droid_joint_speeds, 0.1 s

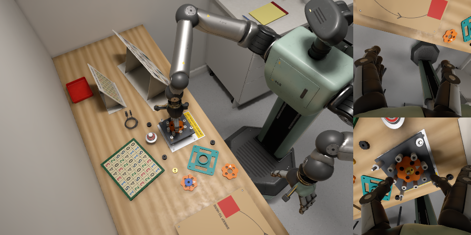R joints 120 42 -127 103 -70 17 -91, 531 -279 116, -1 -2 -100, -53 -85 2, 83, tips 0 -51 145, 23 101 130, 0 49 146, -23 102 129. L joints 151 47 -132 120 -78 36 -118, 439 282 276, 0 0 -100, 0 -100 0, 126, tips 0 76 145, 23 -74 147, 0 -74 147, -23 -74 147. Torso joints 697. Base. Camera 887 263 1222, -29 -43 -86, -80 60 -4

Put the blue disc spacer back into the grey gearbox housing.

[0.00, 0.00, 0.00, 0.00, 0.00, 0.00, 0.00, 0.27, 0.000, -0.060, 0.010, 0.000, 0.000, 0.000, 0.000, 0.060, 0.010, 0.000, 0.000, 0.000, 0.00, 0.00, 0.00, 0.00, 0.00, 0.00, 0.00, 0.00, 0.000, 0.000, 0.000, 0.000, 0.000, 0.000, 0.000, 0.000, 0.000, 0.000, 0.000, 0.000, 0.000, 0.000, 0.000, 0.00]
